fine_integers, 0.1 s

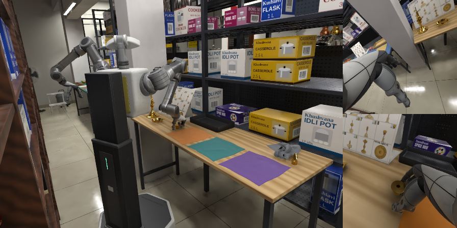R 439 -113 19, 14 40 -91, 94 -35 -1, 43, tips 12 10 134, 16 91 135, 7 47 80, -11 44 71. L 100 651 270, 0 0 -100, -100 0 0, 104, tips 9 10 133, 25 -112 135, 7 -113 135, -11 -113 131. Base. Camera -914 -986 597, 79 54 -28, 55 -83 -6
43901,-11344,1889,-23338,-16228,-5112,4260,1201,1044,13389,1621,9133,13534,680,4714,7987,-1083,4361,7095,9962,65085,27022,22205,-22202,-18,10370,877,987,13310,2492,-11248,13484,652,-11252,13532,-1134,-11315,13132,0,0,0

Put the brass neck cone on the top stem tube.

43898,-11270,1896,-23373,-16251,-5090,4273,1228,1024,13391,1623,9149,13535,680,4715,7997,-1081,4363,7102,9995,65143,26977,22188,-22187,13,10370,877,986,13311,2492,-11248,13484,652,-11252,13532,-1134,-11315,13132,8,0,4
